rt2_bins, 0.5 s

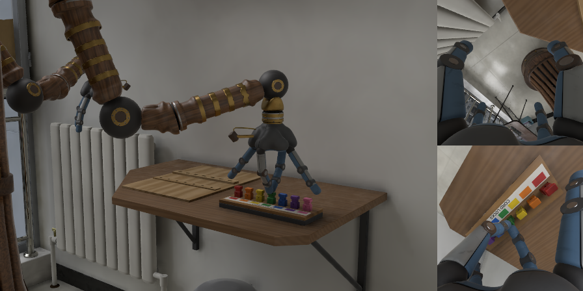R 384 -713 74, 0 0 -100, 99 -17 0, 0, tips 0 -10 180, 141 0 163, 1 4 178, -139 0 164. L 591 85 175, 0 0 -100, 0 -100 0, 195, tips 0 110 179, 110 0 179, 0 -110 179, -110 0 179. Camera -939 -1260 432, 87 47 -17, 48 -88 0

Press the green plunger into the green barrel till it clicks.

0 127 128 122 128 128 128 254 128 128 128 128 128 128 128 128 128 128 128 128 128 128 128 128 128 128 0 128 128 128 128 128 128 128 128 128 128 128 128
